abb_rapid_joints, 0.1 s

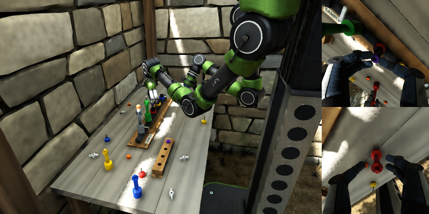R joints 30 -18 134 40 -103 115, 338 -287 882, -1 1 -100, -65 -76 0, 46, tips 0 -32 145, 12 31 146, -12 31 146. L joints -39 31 80 8 -84 164, 531 -146 909, -12 18 -98, 55 -81 -21, 10, tips 0 15 129, 12 -13 131, -12 -12 131. Torso joints 621. Base. Camera 176 835 1476, 26 -83 -50, -96 -27 -5
T_ROB_R: MoveAbsJ [29.6,-18.4,133.7,40.3,-102.6,114.9], vmax, fine, tool0;
T_ROB_R: g_MoveTo 45.8;
T_ROB_R: Set_thumb [0.0,-31.9,145.1];
T_ROB_R: Set_index [11.5,31.1,146.2];
T_ROB_R: Set_middle [-11.5,31.0,146.2];
T_ROB_L: MoveAbsJ [-38.5,30.8,79.6,7.9,-83.6,163.9], vmax, fine, tool0;
T_ROB_L: g_MoveTo 10.2;
T_ROB_L: Set_thumb [0.0,14.8,128.8];
T_ROB_L: Set_index [11.5,-12.7,130.9];
T_ROB_L: Set_middle [-11.5,-12.2,131.1];
Set_torso [620.5];
Set_base [0.0,0.0,0.0];

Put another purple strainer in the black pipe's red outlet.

T_ROB_R: MoveAbsJ [29.5,-20.6,127.8,39.4,-96.3,109.6], vmax, fine, tool0;
T_ROB_R: g_MoveTo 45.1;
T_ROB_R: Set_thumb [0.0,-32.2,145.1];
T_ROB_R: Set_index [11.5,31.3,146.2];
T_ROB_R: Set_middle [-11.5,31.1,146.1];
T_ROB_L: MoveAbsJ [-38.8,31.7,77.2,7.2,-84.0,164.0], vmax, fine, tool0;
T_ROB_L: g_MoveTo 7.0;
T_ROB_L: Set_thumb [0.0,13.6,128.6];
T_ROB_L: Set_index [11.5,-11.5,129.6];
T_ROB_L: Set_middle [-11.5,-10.6,129.7];
Set_base [0.0,0.1,0.0];
